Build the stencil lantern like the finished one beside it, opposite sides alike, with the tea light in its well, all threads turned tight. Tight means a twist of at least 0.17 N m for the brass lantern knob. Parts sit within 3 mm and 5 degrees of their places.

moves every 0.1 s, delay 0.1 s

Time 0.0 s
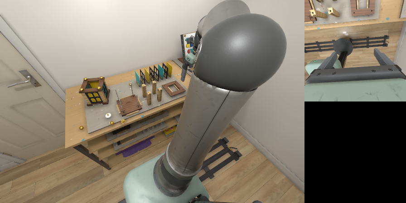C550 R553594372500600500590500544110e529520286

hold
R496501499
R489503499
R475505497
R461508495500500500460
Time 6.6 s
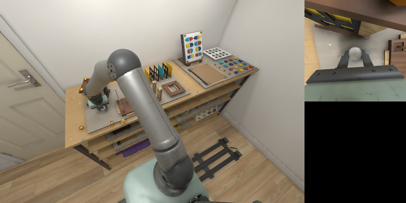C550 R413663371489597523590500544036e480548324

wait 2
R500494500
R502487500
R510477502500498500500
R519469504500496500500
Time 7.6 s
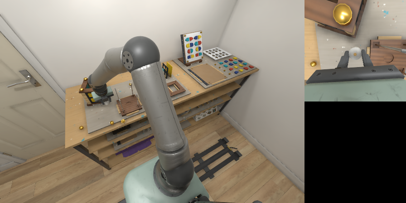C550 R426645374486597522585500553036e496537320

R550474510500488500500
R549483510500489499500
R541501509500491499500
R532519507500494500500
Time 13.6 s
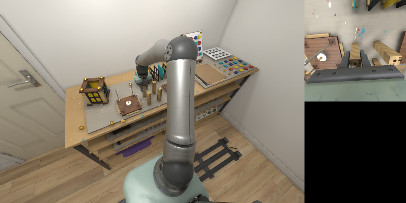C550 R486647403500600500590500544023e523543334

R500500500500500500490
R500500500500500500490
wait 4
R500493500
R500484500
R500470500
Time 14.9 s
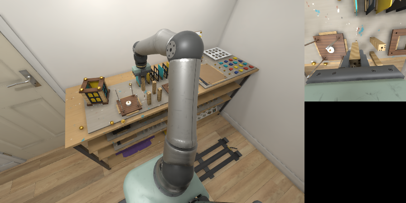C550 R483625402500600501590500544023e523537327

R466449489
R457457486
R451464483
R446471482
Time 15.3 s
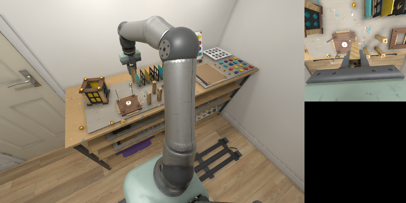C550 R468604397500600500590500544023e518534322

R445479482
R449492483
R457503486
R472515491
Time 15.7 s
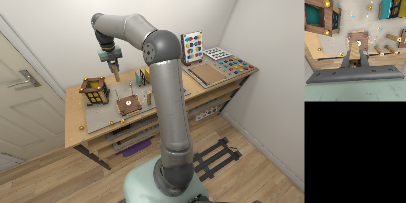C550 R443598388501600500590499544023e505536323

R486523495
R496520498
R499513500e503502504
hold
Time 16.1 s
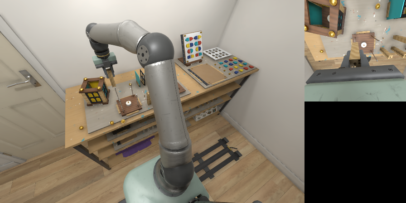C550 R439605387500600500590500544023e503537324

hold
R500500500
R500500500
R500501500
R500504500
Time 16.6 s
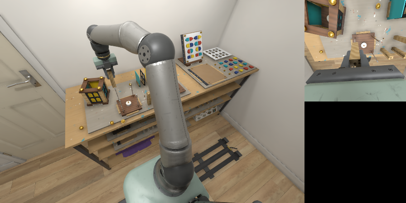C550 R439606387500600500590500544023e504538325

R500509500500500501500
R500511500
R501510499
R500508500
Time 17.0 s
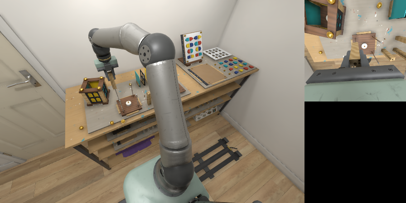C550 R439611387499600500590501544023e504538325

R500507500
R500505500
R500503500
hold
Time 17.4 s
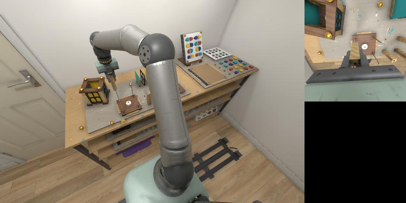C550 R439613387499600500590500544023e504538326

hold
hold
R500510500
R500522500
R500535500
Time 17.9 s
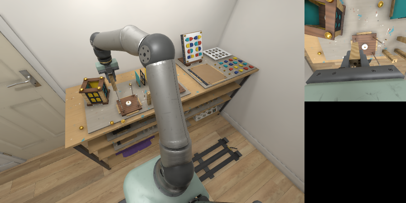C550 R439615387499600500590500544023e504539326

R500544500
R500547500
R500543500
R500533500
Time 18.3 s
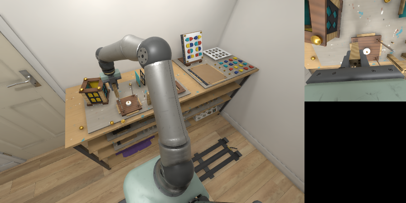C550 R439635387499600500590500544023e502544331

R500523500
R500513500e501506507
R500508500e502504505
hold
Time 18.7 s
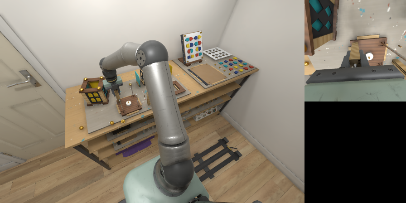C550 R439644387499600500590500544023e501546334

hold
hold
R500501500499500500513
hold
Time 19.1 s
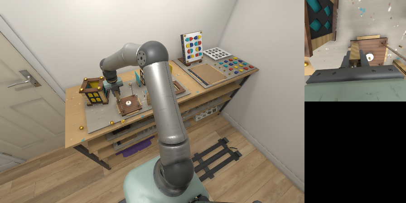C550 R439645387499600500590501544024e501546334

hold
hold
hold
hold
R500493500
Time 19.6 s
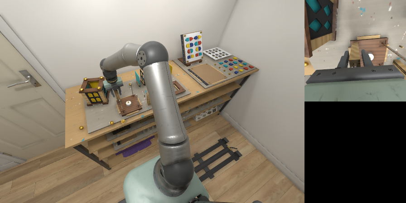C550 R439645387499600499590501544036e501547335

R500483500
R500468500
R501456500
R506446499
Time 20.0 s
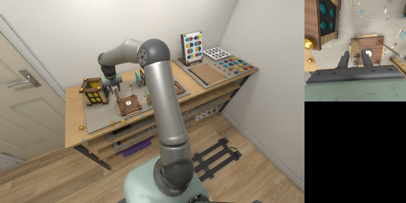C550 R439632387499600500590501544036e503542330

R514443499500500500506
R529454498
R545471497
R557491497
